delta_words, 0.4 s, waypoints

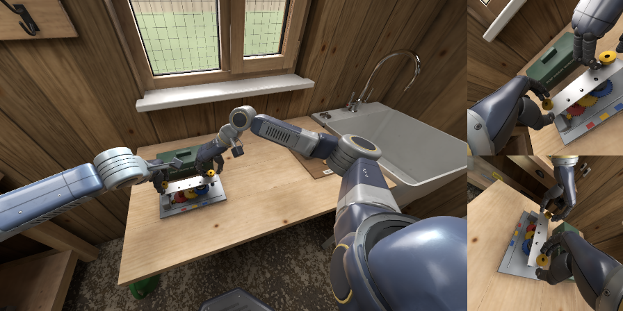R -82 453 389, 1 100 0, -100 1 -9, 35, tips 15 22 124, 24 72 126, 6 72 125, -10 40 65, -21 39 59. L -238 453 333, 0 100 0, 22 0 -98, 35, tips 15 -22 124, 24 -72 125, 6 -72 125, -10 -40 65, -21 -38 58. Base. Head -18 43. Camera 543, 0 69 72, 100 0 0

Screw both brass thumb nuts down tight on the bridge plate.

R down 2 ccw 34 close 23t500512500i500488500m500489500r500499501l500499500 L down 2 away 1 ccw 35 close 22t500489500i500513500m500512500r500500501l500499502 B500500500
